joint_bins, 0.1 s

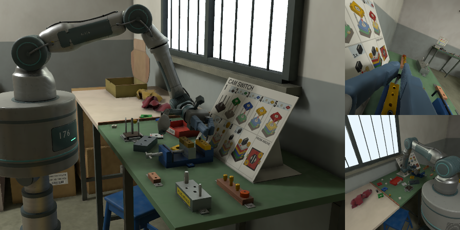R joints -31 67 92 -98 76 -25, 680 116 115, 68 -72 -17, -72 -69 7, 8. Torso joints 246. Base. Camera 1056 -1119 509, -37 90 -25, 92 38 1

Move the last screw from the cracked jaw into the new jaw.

128 128 128 128 128 128 16 128 128 128 128
